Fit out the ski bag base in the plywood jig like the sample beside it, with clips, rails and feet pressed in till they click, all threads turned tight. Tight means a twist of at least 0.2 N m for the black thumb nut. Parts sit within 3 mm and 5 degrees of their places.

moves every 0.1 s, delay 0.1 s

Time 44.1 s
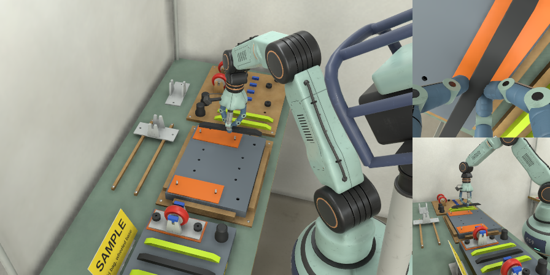C543 R518744529497600493528507596012t500477647i510506644m496506646e548635467

R481506447
R482509451t500514494i498496498m505486494
R487510466
R493510481
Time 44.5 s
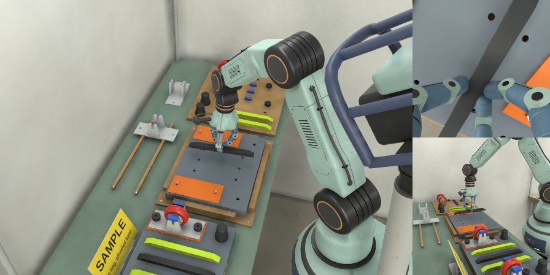C543 R510747507497600493528507596012t500477647i510506644m496506646e546629454

R497507493
R499506498
R500508500i499495499m504486494
R500510500
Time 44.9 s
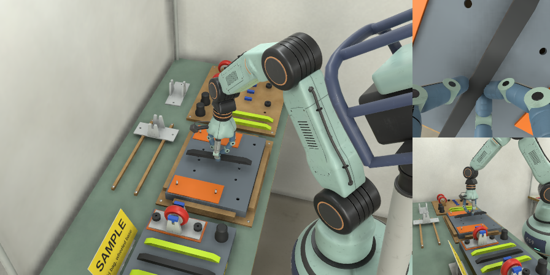C543 R509750504497600493528508596012t500477647i510506644m496506646e545629453

R500508500
hold
hold
hold
R501500500501501501500
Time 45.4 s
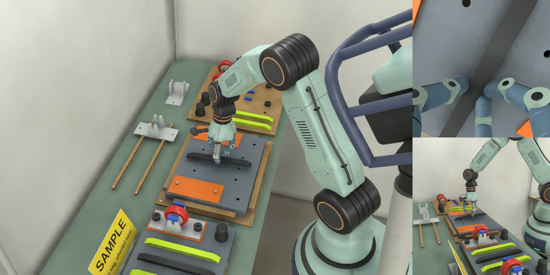C543 R509753504497600493528508596012t500477647i510506644m496506646e543630455

R502502500502504502500
R502503500502504503500
R501504500501502502500
R501505500
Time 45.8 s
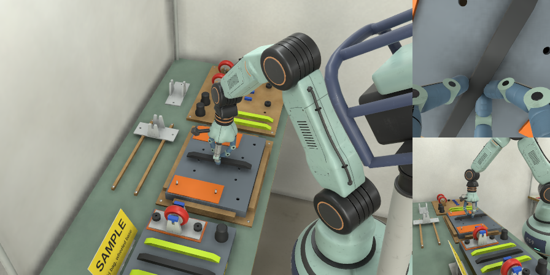C543 R510754504494600495532507595012t500477647i510506644m496506646e544630454

R500506500
R500505501
R500503501t500515493i500494498m504487494
R500501500
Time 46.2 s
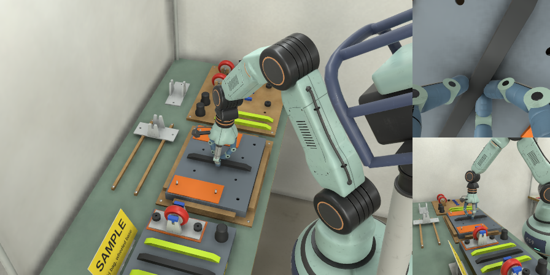C543 R510756504493600495532507594012t500477647i510506644m496506646e544631455

hold
R500500500
hold
hold
R500501500t500527485i488487490m516480484
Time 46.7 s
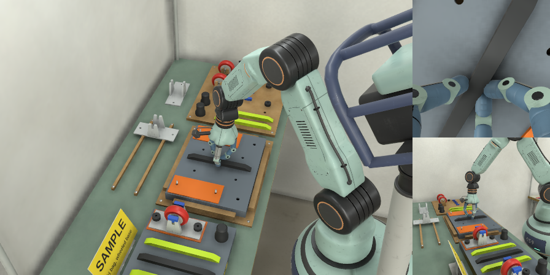C543 R510756504493600495532507594012t500477647i511505644m496506646e543631455

R500504500t500538474i473480475m529474466
R500505500t500543467i467477466m535472455
R500506500t500543467
R500508500t500540470i470476467m533471456
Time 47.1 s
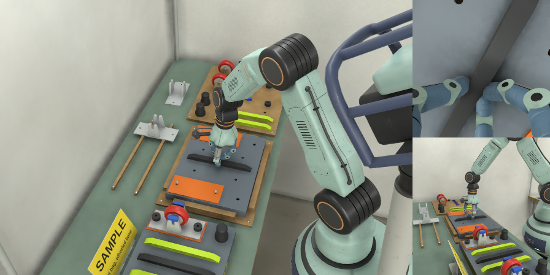C543 R510757504493600495532507594009t500479645i508506643m498506645e543631456

R500509500t500539471i466478462m533470455
R500511500t500538474m536474452
R500513500
R500515500
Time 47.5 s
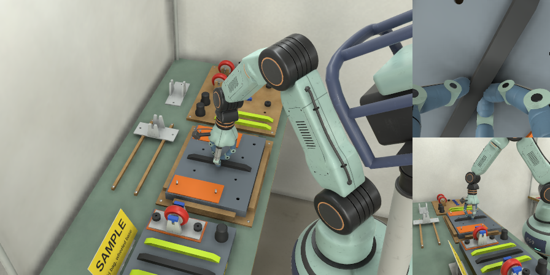C543 R510758504493600495532507594009t500479645i507507642m498507644e543631456

R500517500
R500518500m535474453
R500501501
Rm535474454
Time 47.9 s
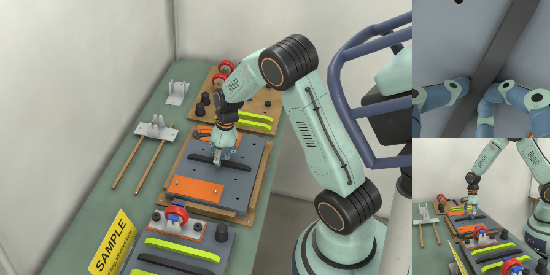C543 R510758504493600495533507594009t500480645i508507642m499507644e543632456

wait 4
R500500501500500500500
hold
hold
hold
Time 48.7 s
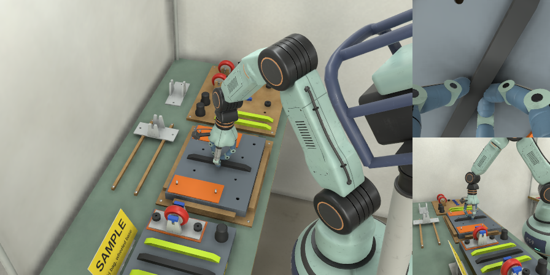C543 R510757504493600496533506594009t500480645i508507642m499507644e543631456

R500500500
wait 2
Ri468478462m534473453
Rt500529483i476483476m526479470
Rt500509496i494494494m507493493
Rt500499500i504501500m496500500
Rt500497500i506501500m494501500
Rt500495500i509503501m491502501
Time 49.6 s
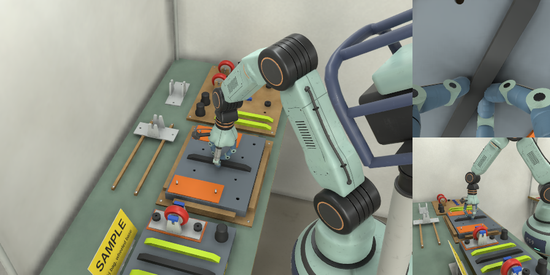C543 R510757504493600495533506594012t500478645i509508642m497508644e543631456

Rt500493501i511504503m479507502
Rt500493501i510504504m478507502
Rt500498501m483505502
Rt500504500m488503502
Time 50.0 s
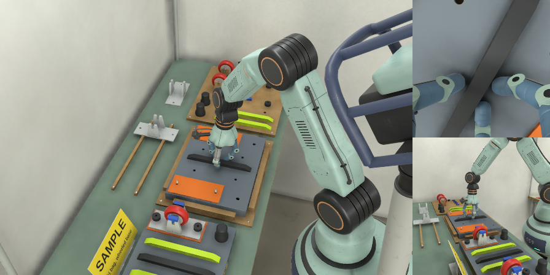C543 R510757504493600495532507594034t500471646i520511644m482512645e543631456

hold
Rt500503500m493502503
Rm495502503
hold
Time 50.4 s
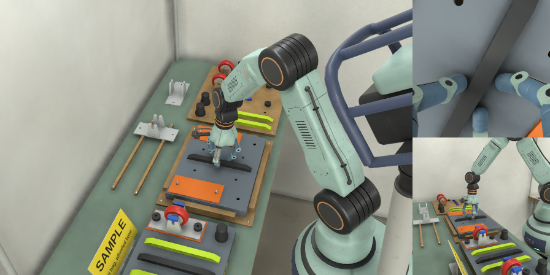C543 R510757504493600496532506594037t500474646i523513646m475513645e543631456

Rm496502503
Ri500500501m497502503
R500501500m498502503
R500496500499500500500
R501491501i499500500m498503502
R501490502m501500500
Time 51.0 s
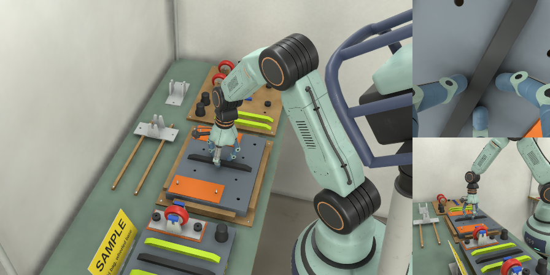C543 R510756504494600495533507594038t500474646i523513647m474514648e543631455

R502491503m503499498
R504490511m503498498
R508487521
R513487536499499499500
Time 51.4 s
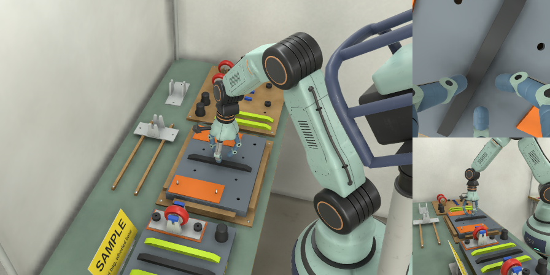C543 R511752506494600495532507594037t500474646i523513647m476514647e545629454

R518489549
R521493556499499499500m501500500
R521496555
R521499556500499499500
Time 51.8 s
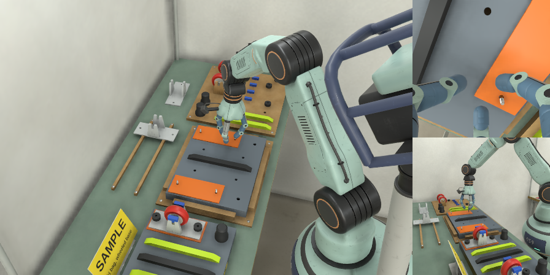C543 R518747525495600493531508595036t500474646i523513647m477513647e548634464

R521501556500498499500
R521504556
R521506556500499499500
R521510555
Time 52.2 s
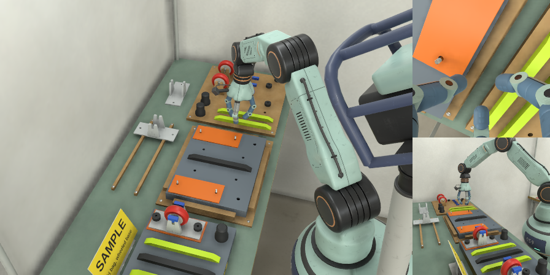C543 R527747550496600492529509595036t500474646i523513647m478513647e551645481

R519513552
R514514538501499500500
R508514522
R503510510
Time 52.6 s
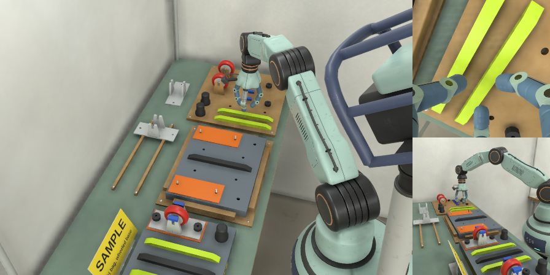C543 R535752571497600491528509596036t500474646i523513647m478513647e556663496

R501507504
R500508501500500500500
R500509500
R499506500
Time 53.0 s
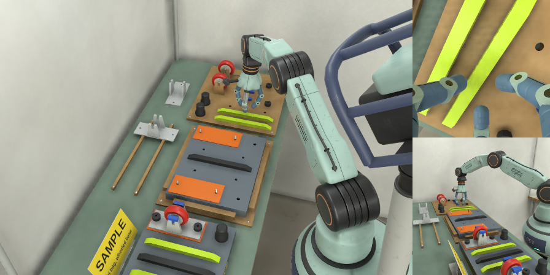C543 R536756574497600492528509596036t500474646i523513647m478513647e556667498

hold
hold
hold
R500509500501500500500
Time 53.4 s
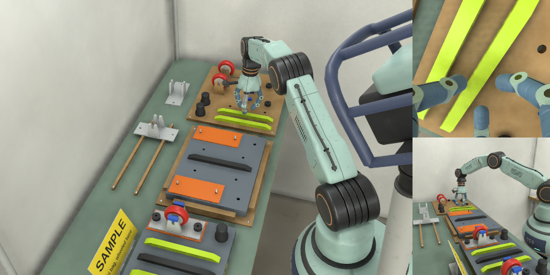C543 R536757574497600492528509596036t500474646i523513647m478513647e556668499

R500516500
R499514500
R499508500
hold
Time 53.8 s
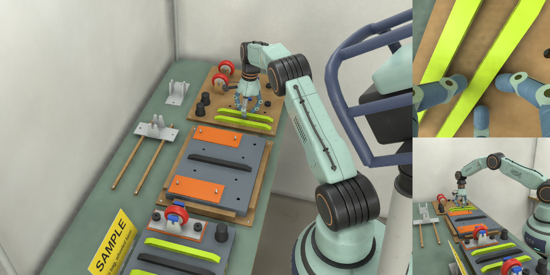C543 R536763574497600492528508596036t500474646i523513647m478513647e555670499

hold
hold
R500500500t500504500i495498500m504497500
hold
Rt500504500i495497500m504497500
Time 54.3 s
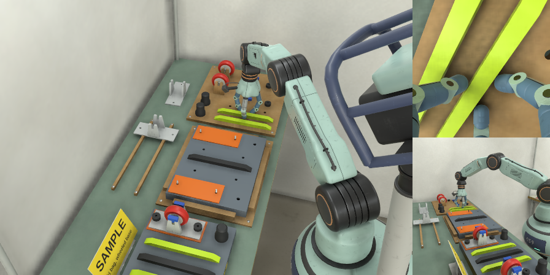C543 R536763574497600492528508596031t500476646i520512647m479512647e555670499

Rt500504500i495497500m505497500
Rt500499500i495497500m505497500
Rt500499500i495497500m505497500
Ri494496499m506497499
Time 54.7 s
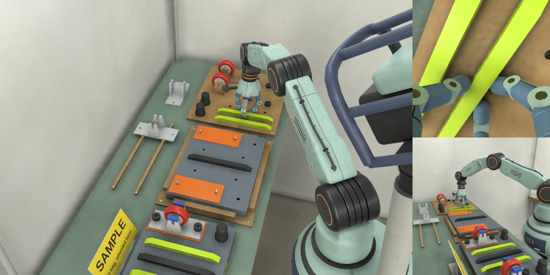C543 R536763574497600492528508596024t500477647i516510647m484510647e555670499

Ri494496499m501499499
Ri494496499
Ri494496499
Ri494496499
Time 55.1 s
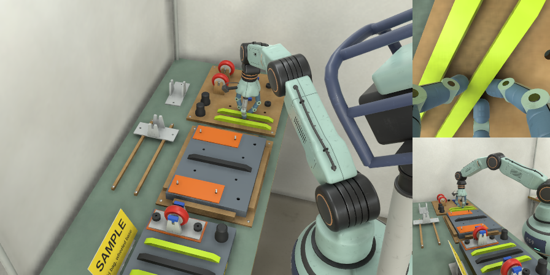C543 R536763574497600492528508596020t500476647i511507648m486508646e555670499

Ri494495499
Ri495496498
Rt500506498i493494495m505497498
Rt500511496i488492492m510494495
Rt500513495i485490490m513493493
R500496500i487490491
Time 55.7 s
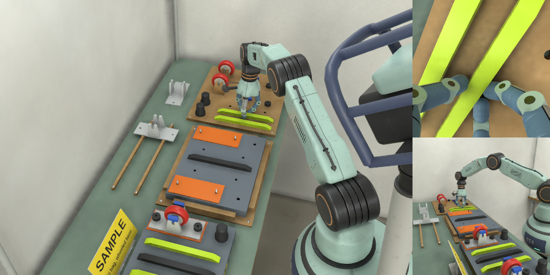C543 R536763574497600492528508596014t500477647i507506647m489507645e555670499

R500490500t500513495
R500485499m508494495
R499486497t500512495
R496484490
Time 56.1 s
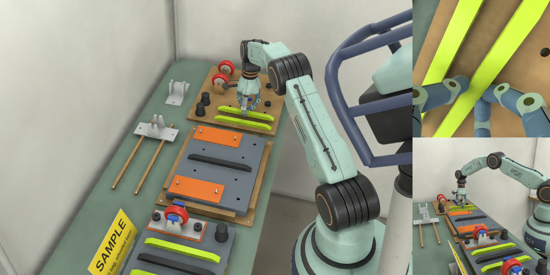C543 R536759574497600493528508596011t500478647i504507646m491507644e556668499

R491479479
R486476465
R482478454
R479482448
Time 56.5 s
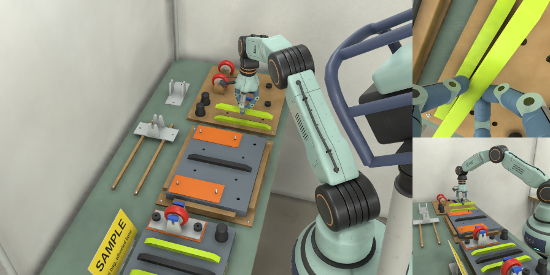C543 R532751565497600493528508596011t500477647i504507646m491507644e553657491

R478487446
R478491446
R478494445
R478499445
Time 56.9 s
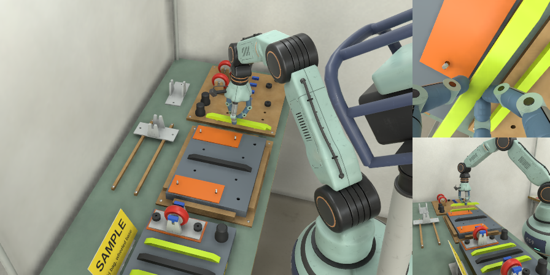C543 R523745542497600493528508596011t500477647i504507646m491507644e549640474

R479504447
R484508458
R490510474499501500500
R495509488
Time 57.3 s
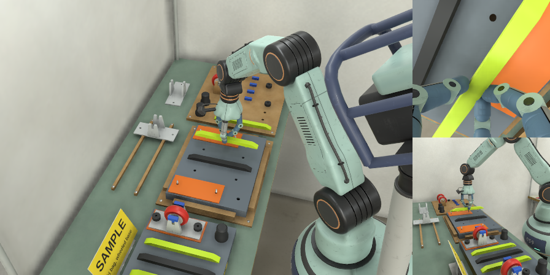C543 R514746519497600493528508596011t500477647i504507646m491507644e546632461

R498507496500500500500
R499508499
R500511500
R500510500
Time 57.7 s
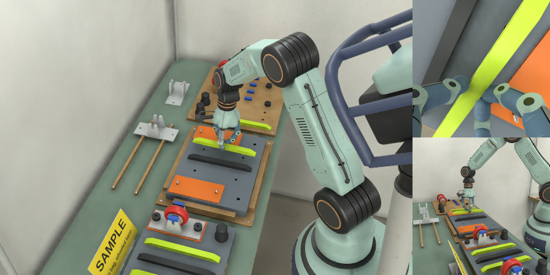C543 R513750516497600493529508596011t500477647i504507646m491507644e545633461

hold
hold
hold
R500500501500499500500
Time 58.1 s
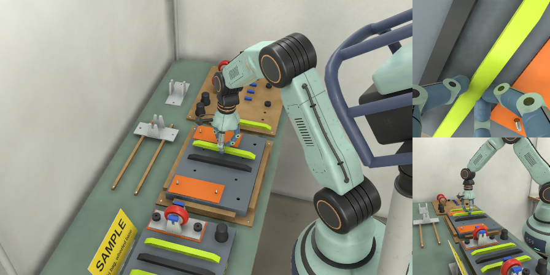C543 R513753516497600493529508595011t500477647i504507646m491507644e544634462

R500502502499497501500
R500504502499496501500
R500505501
R499505500i490489492
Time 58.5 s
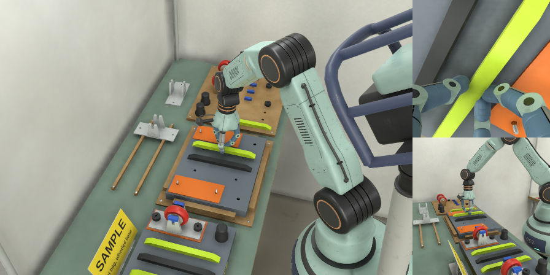C543 R513754517496600492525509597011t500477647i504507646m491507644e544635463

R499505500
R500504500
R500503500
R500502500
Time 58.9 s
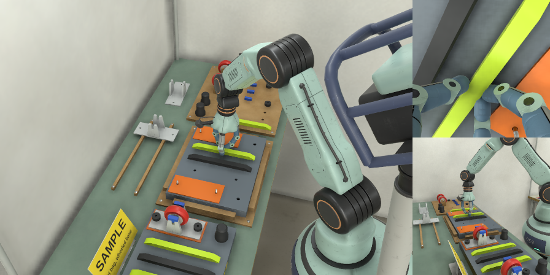C543 R513756517496600492525509597011t500477647i504507646m492506644e543636464

hold
hold
Rt500516493i485486488m513492492
R500502500t500528484i472479472m526484478
R500505500t500540472i462473451m537478459
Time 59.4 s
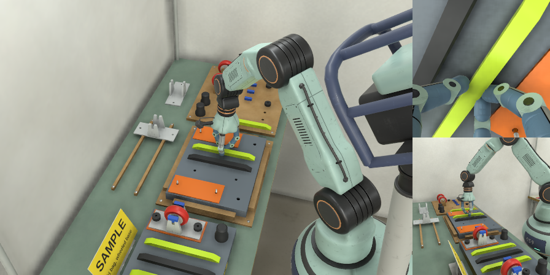C543 R513756517496600492525509597011t500478647i504506646m492506644e543636464

R500506500i462473450m536477458
R500508500m535477459
R501509500
R501511500i463473451
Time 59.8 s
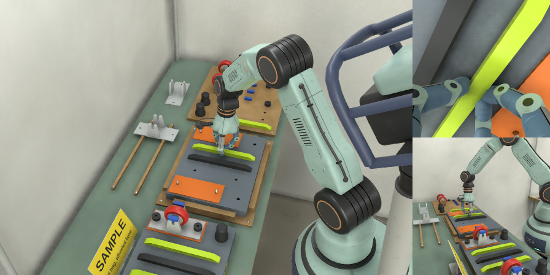C543 R513757517496600492524509597009t500479645i503507645m494507643e543636464

R500513500m535477460
R501515500
R501517500
R501519500
R499501501i463474452
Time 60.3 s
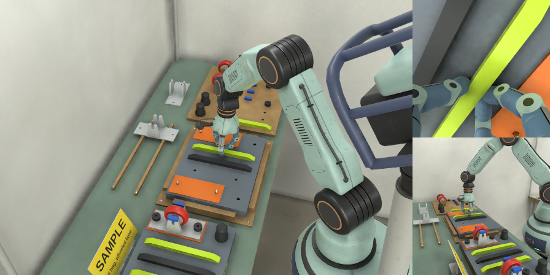C543 R512758517496600493524508597009t500479645i503506644m494506642e543637465

R500501501
hold
hold
hold
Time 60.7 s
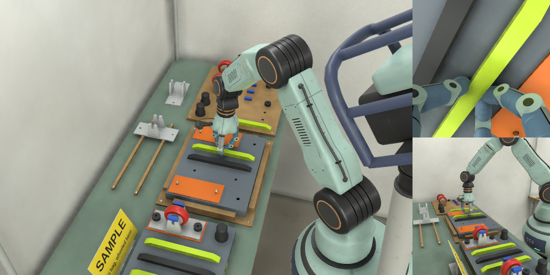C543 R512757517496600492524508597009t500479645i503506645m494506643e543636464

hold
R500500501500500500500
hold
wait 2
R500500500500500500500
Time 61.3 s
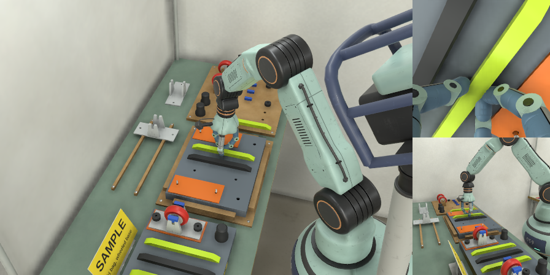C543 R512757517496600493524508597009t500479645i502507645m494507643e543636464

hold
Rm534477460
Ri464473452
Rt500537475i466475455m532478463
Rt500520490i482485482m516487485
Rt500499500i503500500m497500500
Rt500498500i506501500m494501500
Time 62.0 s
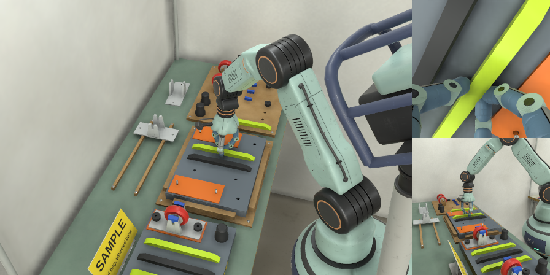C543 R512757517496600493524508597010t500479645i503507645m493507643e543636464

Rt500496500i507502501m492502501
Rt500493500i517506501m487505502
Rt500492501i521507502m487505503
Rt500496500i517505501
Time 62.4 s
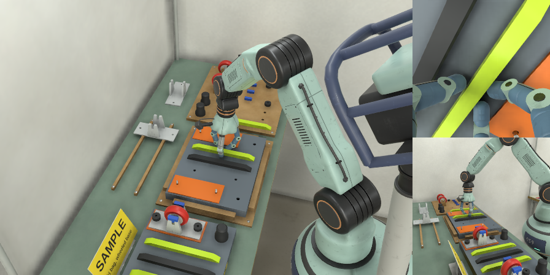C543 R512757517496600493524508597028t500472646i514511645m483510644e543636464

Rt500502501i512504502
Rt500505500m498501501
Ri504502501
Rt500502500i502502501m500501501
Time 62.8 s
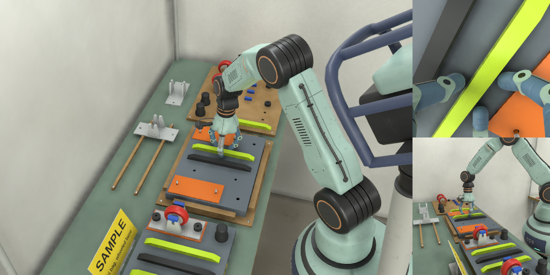C543 R512757517496600493524508597039t500473646i526514646m477513646e543636464

Ri501501501m500501501
Ri500501501m501501501
Ri499501501m501501502
Ri498501501
Ri497501501
Ri497500501
Rm501502501
Ri497499500
R501500500499500500500m501502500
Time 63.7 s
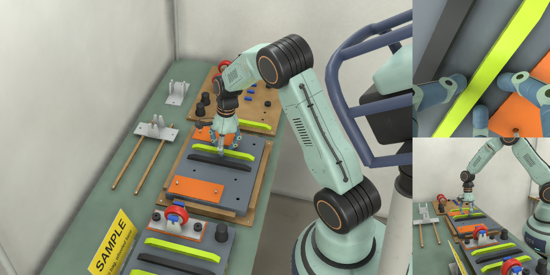C543 R512757517497600493524508597037t500474647i524514648m478512647e543636464

R501495500498501500500
R501490501i500499499
R501489502500500500500m499500499
R504488508m499499499
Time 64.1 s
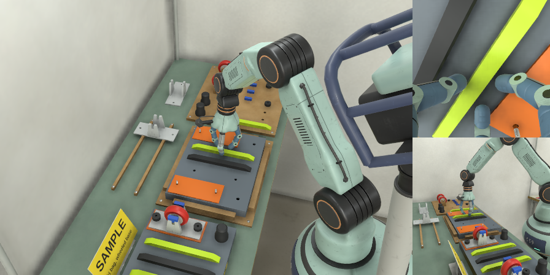C543 R513754517496600491525509596035t500474647i521513647m479514647e544635463

R508486518
R514486531500501500500
R519489545
R523493553500502499500
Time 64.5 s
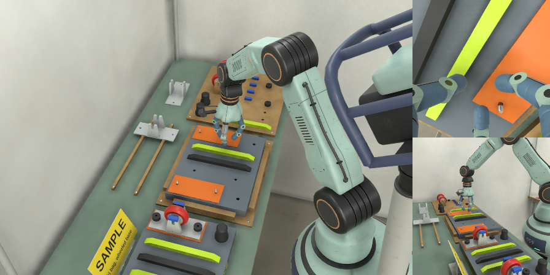C543 R516749524496600492525509596036t500474647i522513646m478513646e546635465

R524498555
R524504555500502500500
R524510553
R520515543500501500500
